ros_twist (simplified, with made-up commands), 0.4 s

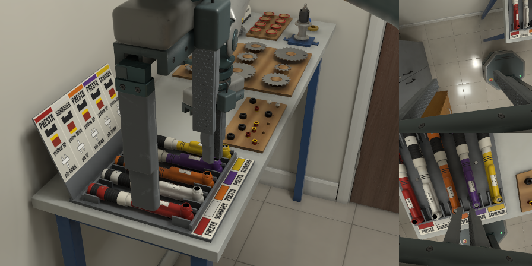R 493 43 931, 0 0 -100, -39 -92 0, 15. L 360 500 1252, 0 0 -100, 0 -100 0, 128. Base. Camera 179 886 1542, 32 -79 -53, -92 -38 1

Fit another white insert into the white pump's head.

right_twist: {linear: {x: -0.006, y: -0.201, z: 0.002}, angular: {x: 0.00, y: 0.00, z: 0.21}}
right_gripper: {position: 0.015}
left_twist: {linear: {x: 0.000, y: 0.000, z: 0.000}, angular: {x: 0.00, y: 0.00, z: 0.00}}
left_gripper: {position: 0.128}
cmd_vel: {linear: {x: 0.000, y: 0.000}, angular: {z: 0.000}}
